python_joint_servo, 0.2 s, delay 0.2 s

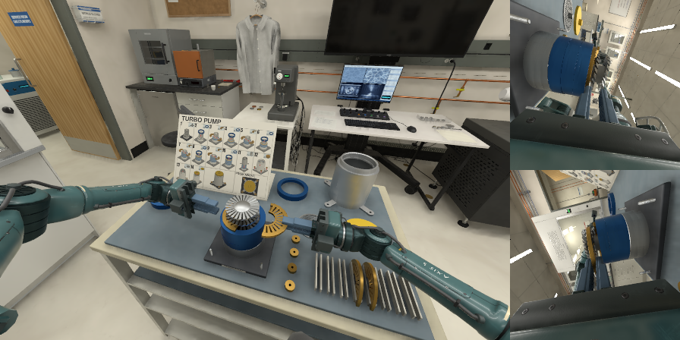R joints 42 37 -64 89 -27 41 -12, 466 4 145, 8 100 1, 1 1 -100, 6. L joints 72 50 -106 63 5 86 -31, 476 210 153, -15 -99 0, -1 0 100, 15. Torso joints 461. Base. Head 11 34. Camera 116 18 547, 81 16 -57, 20 -98 0
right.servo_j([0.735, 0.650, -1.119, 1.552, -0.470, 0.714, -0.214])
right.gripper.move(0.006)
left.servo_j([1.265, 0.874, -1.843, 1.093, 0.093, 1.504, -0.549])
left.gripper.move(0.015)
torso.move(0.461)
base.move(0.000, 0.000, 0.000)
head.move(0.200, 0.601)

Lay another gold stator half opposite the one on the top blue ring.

right.servo_j([0.736, 0.635, -1.125, 1.541, -0.475, 0.708, -0.216])
right.gripper.move(0.000)
left.servo_j([1.266, 0.875, -1.843, 1.094, 0.093, 1.504, -0.549])
